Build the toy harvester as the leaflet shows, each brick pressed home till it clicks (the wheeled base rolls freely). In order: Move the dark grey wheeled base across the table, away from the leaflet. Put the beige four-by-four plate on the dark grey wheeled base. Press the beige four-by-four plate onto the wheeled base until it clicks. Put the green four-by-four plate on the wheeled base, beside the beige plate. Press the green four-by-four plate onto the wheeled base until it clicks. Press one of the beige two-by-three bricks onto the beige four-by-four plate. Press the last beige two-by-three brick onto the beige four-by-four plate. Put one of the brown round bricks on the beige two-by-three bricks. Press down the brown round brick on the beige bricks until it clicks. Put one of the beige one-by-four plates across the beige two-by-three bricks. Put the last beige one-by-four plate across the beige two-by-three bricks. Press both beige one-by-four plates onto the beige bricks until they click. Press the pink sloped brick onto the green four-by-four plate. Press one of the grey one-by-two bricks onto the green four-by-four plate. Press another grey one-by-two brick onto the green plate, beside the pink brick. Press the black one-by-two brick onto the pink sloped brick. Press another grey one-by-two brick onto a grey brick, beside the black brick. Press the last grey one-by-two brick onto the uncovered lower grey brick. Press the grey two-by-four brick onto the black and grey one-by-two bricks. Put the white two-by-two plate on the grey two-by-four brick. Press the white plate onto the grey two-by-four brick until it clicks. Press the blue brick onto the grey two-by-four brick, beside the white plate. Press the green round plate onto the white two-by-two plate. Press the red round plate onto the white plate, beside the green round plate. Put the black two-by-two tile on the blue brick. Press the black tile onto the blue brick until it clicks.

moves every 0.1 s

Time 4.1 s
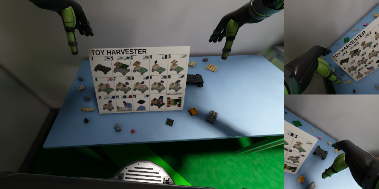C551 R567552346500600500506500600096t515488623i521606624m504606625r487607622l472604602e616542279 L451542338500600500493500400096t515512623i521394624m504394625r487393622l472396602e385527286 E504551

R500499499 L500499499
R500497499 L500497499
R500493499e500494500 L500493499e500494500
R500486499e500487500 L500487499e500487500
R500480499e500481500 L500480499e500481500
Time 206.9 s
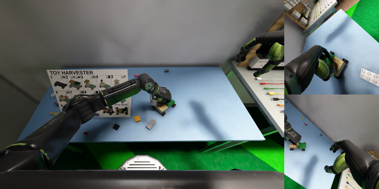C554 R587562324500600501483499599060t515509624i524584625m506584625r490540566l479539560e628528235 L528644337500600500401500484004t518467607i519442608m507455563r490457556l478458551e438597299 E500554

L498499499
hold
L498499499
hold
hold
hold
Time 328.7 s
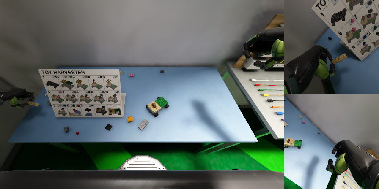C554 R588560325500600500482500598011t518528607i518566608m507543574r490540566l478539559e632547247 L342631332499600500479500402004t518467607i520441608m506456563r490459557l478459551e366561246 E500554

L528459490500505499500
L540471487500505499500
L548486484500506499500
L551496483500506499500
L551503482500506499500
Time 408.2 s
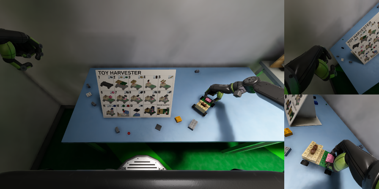C554 R604650350485598486437501577016t514523624i515565626m507545563r490543556l478542551e620570273 L408561325500600500483500402012t517472606i517434607m506456574r490460566l479461559e365553249 E500554

hold
hold
hold
R501499499497500503500
R503499501492500509500
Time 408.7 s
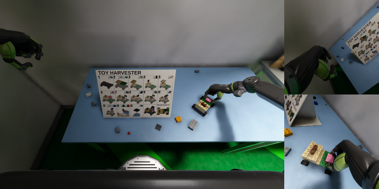C554 R604650350484598485437502577016t514523624i515565626m507545562r490543556l478542551e619570274 L408561325500600500483500402012t517472606i517434607m506456574r490460566l479461559e365553249 E500554

R503500502490500513500
R500500501493500509500
R499501499
R500501498t503518496
R500503498
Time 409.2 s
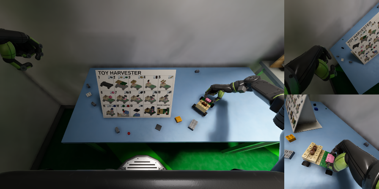C554 R604651350472593475436501577016t514524624i515565626m507545563r490543556l478542551e612575281 L408561325500600500483500402012t517472606i517434607m506456574r490460566l479461559e365553248 E500554

R500504499
R500504499
R500499499
hold
hold
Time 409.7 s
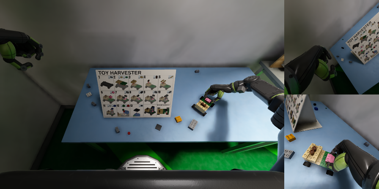C554 R604651350472593475436502577016t515524624i515565626m507545562r490543556l478542551e611576282 L408561325501600500483500402012t517472606i517434607m506456574r490460566l479461559e365553249 E500554

hold
hold
hold
hold
hold
